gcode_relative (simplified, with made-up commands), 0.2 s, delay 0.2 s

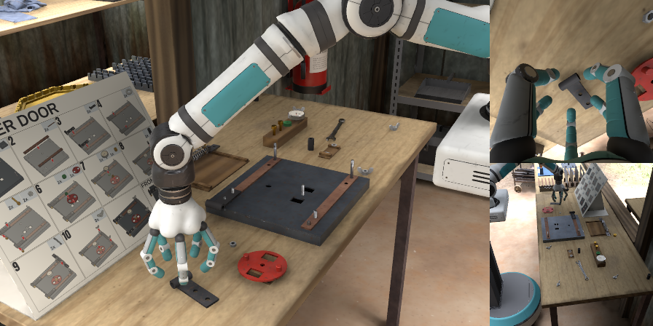R 561 454 50, 0 0 -100, -97 23 0, 71, tips 0 -44 147, 42 -14 146, 26 35 146, -26 35 146, -42 -14 146. Base. Camera -25 1143 704, 48 -76 -44, -85 -52 -3

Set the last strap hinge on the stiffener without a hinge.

G91 G1 X0.4 Y0.5 Z-8.4 A0.0 B0.0 C0.0 S71.4
